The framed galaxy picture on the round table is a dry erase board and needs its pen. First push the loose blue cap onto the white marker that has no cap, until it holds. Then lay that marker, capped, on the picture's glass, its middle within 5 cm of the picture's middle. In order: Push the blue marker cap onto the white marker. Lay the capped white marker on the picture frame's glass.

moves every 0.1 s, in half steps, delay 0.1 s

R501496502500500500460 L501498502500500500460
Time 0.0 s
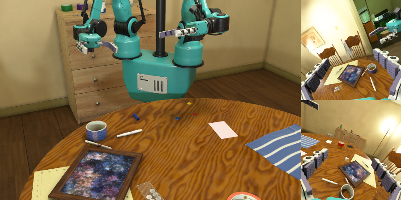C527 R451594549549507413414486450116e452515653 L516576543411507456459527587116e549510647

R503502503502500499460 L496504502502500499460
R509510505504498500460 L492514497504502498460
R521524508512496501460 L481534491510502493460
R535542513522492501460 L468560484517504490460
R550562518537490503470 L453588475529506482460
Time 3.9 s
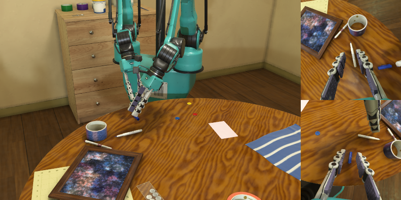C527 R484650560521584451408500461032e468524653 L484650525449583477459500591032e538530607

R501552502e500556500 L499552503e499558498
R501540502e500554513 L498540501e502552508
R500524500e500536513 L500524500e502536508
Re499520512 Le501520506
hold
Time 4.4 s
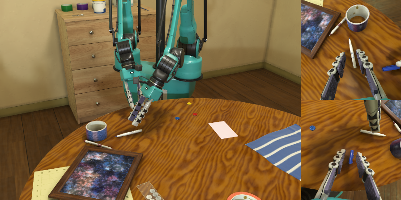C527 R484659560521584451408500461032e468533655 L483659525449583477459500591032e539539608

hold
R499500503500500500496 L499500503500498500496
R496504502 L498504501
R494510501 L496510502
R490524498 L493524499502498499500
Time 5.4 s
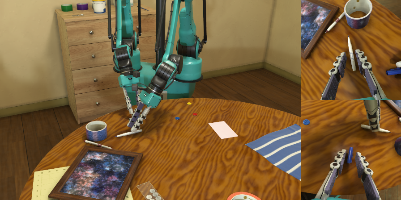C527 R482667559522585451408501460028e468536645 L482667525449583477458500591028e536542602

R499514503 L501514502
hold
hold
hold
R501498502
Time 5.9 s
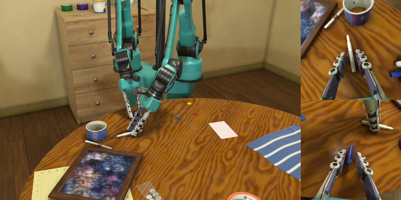C527 R482670559521585451408500460028e468538640 L482671525449583477458500591028e535544598

hold
R501498502500500500472 L501500502499500498472
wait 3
L498498501
hold
R500494500 L498496501
R497486499 L500486500
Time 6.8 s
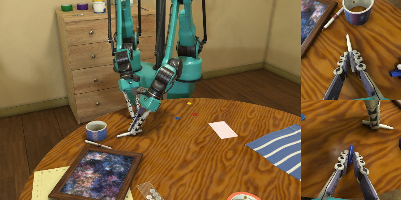C527 R482671559521585452408500460014e468538640 L482671525450583476458500591009e535544599

R493476494501498497500 L501472497500502500500
R477460480504494494500 L501448488497516499500
R461446463506490489500 L503428474490534498500
R436434439509484482500 L503418450482560499500
R418430419512480479500 L505418429474582501500
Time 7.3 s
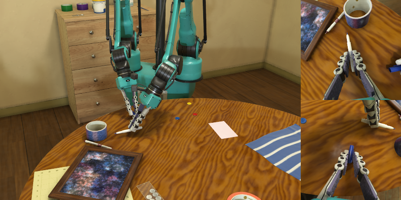C527 R479666557524585454409503458014e466536644 L482665523449583479464502593009e536542602

R404430403513478476500 L504428414465600505500
R398434395514476474500 L504438408459610510500
R400440394514476474500 L500452410450614516500
R406446398514476474500 L495462418447612523500
R427458408511478477500 L487472438446602527500
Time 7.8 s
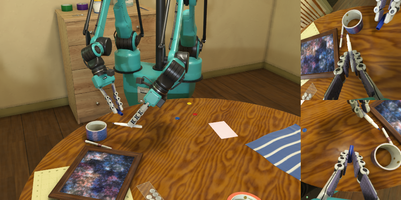C527 R460652537545583469420523445014e454541635 L483651506438578499532527591009e540549591

R451468423510482480500 L480480461451586527500
R480480443 L476486487464562521500
R500488462 L476490505476540515500
R508494479 L483494510
L491496509
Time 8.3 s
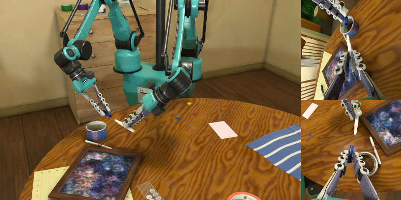C527 R453648524556580478428535440014e449549625 L479649500430570512562553558009e540555583

hold
hold
L499496503498500501500
hold
hold
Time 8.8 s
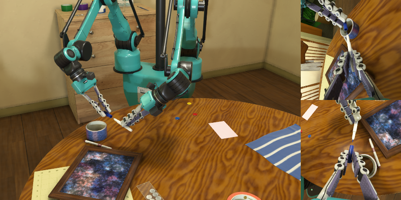C527 R454648523557580478428535440014e449549624 L478648500429569513563555554009e539556583

R502498499
R506500495500498500500 L501498502
R512500488
R518500483
R521498479
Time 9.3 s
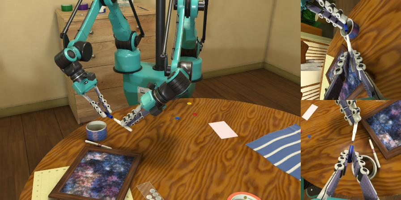C527 R455648521557580479429535439014e449550623 L478648501429569512563556554009e540555583

R519498480
R517496483
R512496488
hold
hold
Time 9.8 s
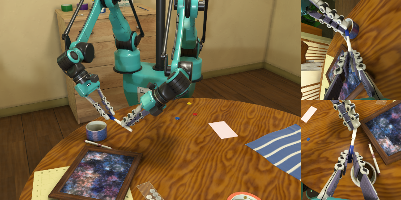C527 R458648518557580479429535439014e450551621 L478648501429569512563556554009e540555583

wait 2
R504498498
R506498495
R512496488
R516496482
R520496477
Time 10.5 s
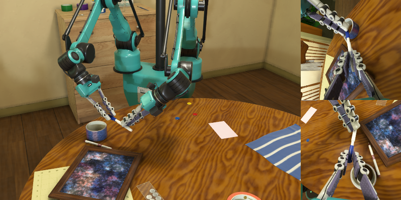C527 R459648516557580479429535439014e451552620 L478648501429569512563556554009e540555583

R522496476
R519496480
R517496483
hold
hold
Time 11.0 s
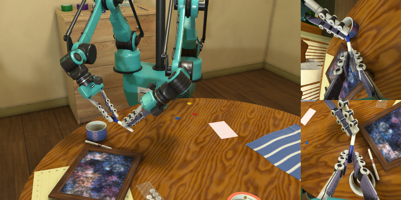C527 R462648513556580480429535439014e452554618 L479648500429569511563556554010e540555583

R503498501
R497496508
R492496515
R488496517
hold
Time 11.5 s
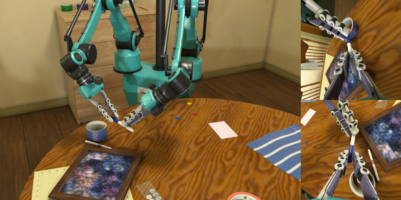C527 R462648513557580479429535439014e451553619 L478648500429569512563556554009e540555583

R493498510
hold
hold
hold
R494496507
R492496510
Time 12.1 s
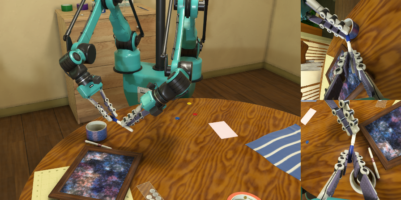C527 R461648515557580479429535439014e451553619 L478648501429569512563556554009e540555583

R489496514
R491496513
R496496506
R504498498
R510498489
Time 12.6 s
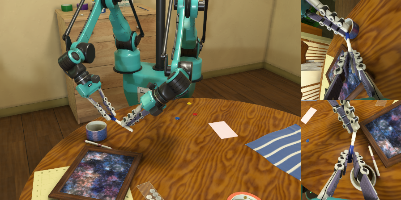C527 R459648516557580479429535439014e450552620 L478648501429569512563556554009e540555583

R518498481
R525496473
R530496469
R526496475
hold
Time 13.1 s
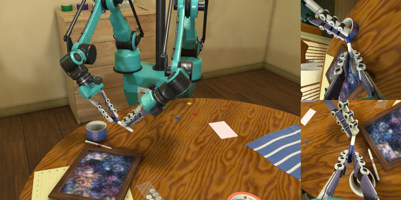C527 R462648512556580480429535439014e452554617 L479648500429569511563556554010e540555583

R513496490
hold
R504498498
R501498502
R498498505
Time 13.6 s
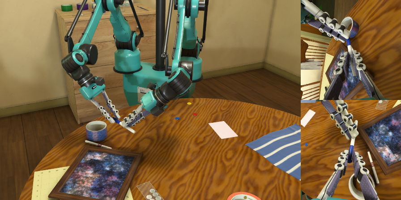C527 R464648511556580480429535439014e452554617 L479648500429569511563556554010e540555583

L493496508
hold
hold
hold
R498498505
R496498506
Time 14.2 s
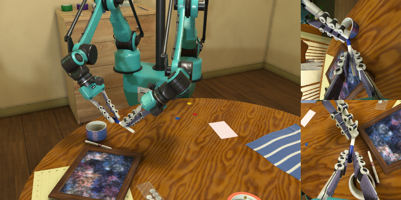C527 R463648511557580479429535439014e452554617 L478648500429569512563556554009e540555583

R493498510
R493496510
hold
L502496499500500500500
L502496499
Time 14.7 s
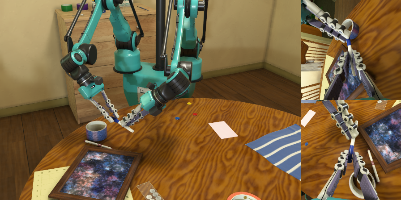C527 R463648512557579478428534439014e451553618 L478648501429569513563556554009e539555583

hold
hold
R498496505500498500528
hold
hold
hold
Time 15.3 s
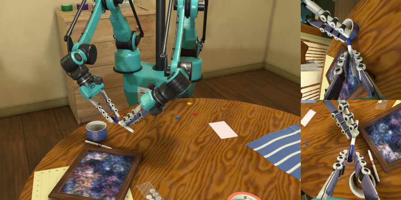C527 R462648513557579479429535439038e451553618 L478648500429569513563556554009e539555583

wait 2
R497494503
R492490506
R481480511 L498496496502498499500
R467466520 L492498488502496499500
R451452527 L485498472508486494500
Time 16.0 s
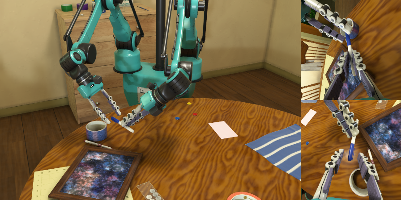C527 R461647513557580479429535439042e451552619 L478648500429569513563555555009e539556583

R437442536 L475500452517470490500
R430438539 L467500434529446482500
R432442538 L459504417538424478500
R442452531 L456508410545404477500
R457466522 L455512408548392480500
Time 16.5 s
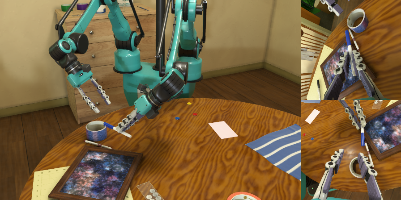C527 R449636520557579479429534439042e448548626 L472649489433574505549539578009e535560579

R474478514 L458518409547384487500
L460526413543382493500
L464538418538384500500
L465554426531392505500
R501496502 L472564440520416506500
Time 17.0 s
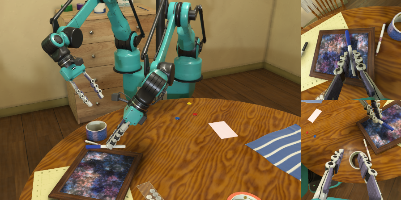C527 R444633522557579479429535439042e447547628 L464655472444581482480508598009e529566576

L481566458511446506500
L489558476
L495544489
R501496502 L498528496
hold
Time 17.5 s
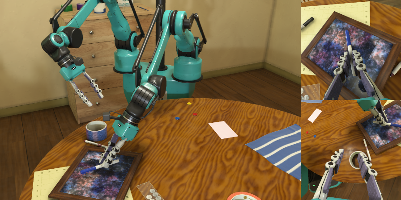C527 R444633522557579479429535439042e447547628 L461667464449581472452500588009e525572573

hold
hold
hold
L501498502500500500520
hold
hold
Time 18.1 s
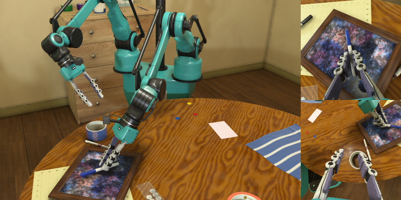C527 R444633522557579479429535439042e447547628 L461668464449581472452500587010e525573572

hold
hold
hold
L500492500
L501482502
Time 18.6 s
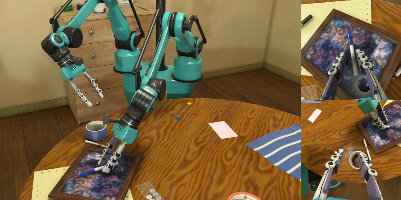C527 R444633522557579479429535439042e447547628 L461668464449581472452500587030e525573572

L502462504
L505438511
L511412524500500500520
L520394539
L527392554
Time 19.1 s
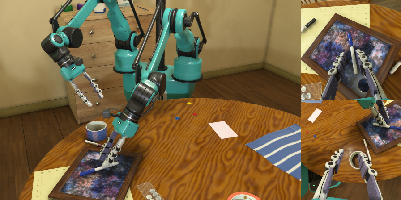C527 R444633522557579479429535439042e447547628 L461661465449581472452500587030e526568575

L531402563
L528424560
L523448549
L515468533
hold
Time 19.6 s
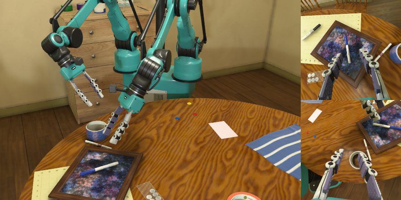C527 R444633522557579479429535439042e447547628 L467643476449581472451500587050e531553588

hold
hold
hold
hold
hold
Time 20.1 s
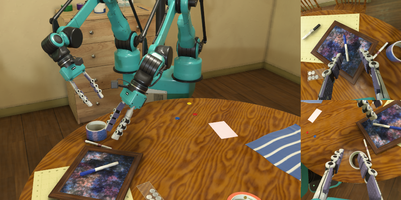C527 R444633522557579479429535439042e447547628 L468642478449581472452500587050e532552589

hold
hold
hold
hold
hold
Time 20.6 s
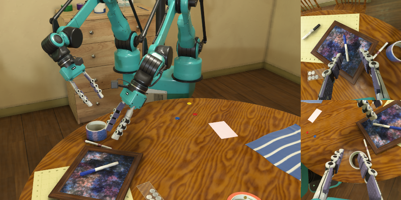C527 R444633522557579479429535439042e447547628 L468642478449581472452500587050e532552589

done
